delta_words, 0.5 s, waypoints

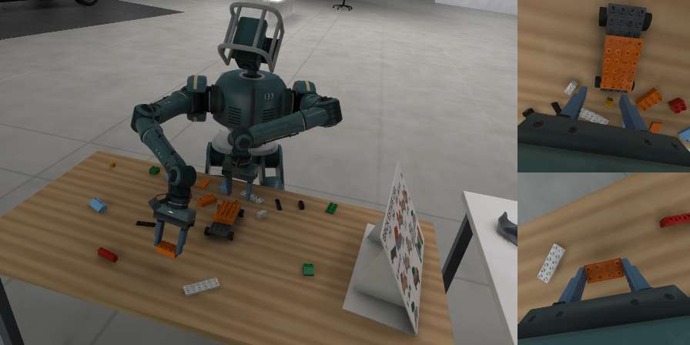R -202 762 855, -16 92 -36, -91 1 41, 63. L -13 736 1105, 0 100 -1, -94 1 35, 59. Base. Camera 828, 4 50 86, 100 -7 0

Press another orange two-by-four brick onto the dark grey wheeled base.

R right 88 up 35 away 94 tipaway 1 ccw 7 close 9 L right 124 up 16 away 39 cw 31 close 12
